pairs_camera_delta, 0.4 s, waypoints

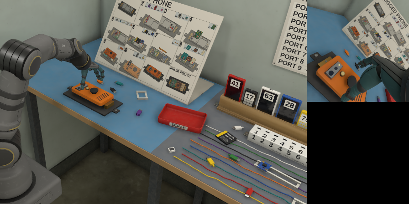R -246 -77 1365, -7 82 56, 58 -42 70, 81, tips 13 -10 103, 18 89 104, 3 90 105. Base. Camera 804, 7 -82 -56

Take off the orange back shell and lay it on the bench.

position x=-1 y=+34 z=+22 rotation rx=+0.1 ry=+0.1 rz=+0.0 thumb thumb_x=+0 thumb_y=+0 thumb_z=+0 | base forward=+0 left=+0 turn_left=+0.0
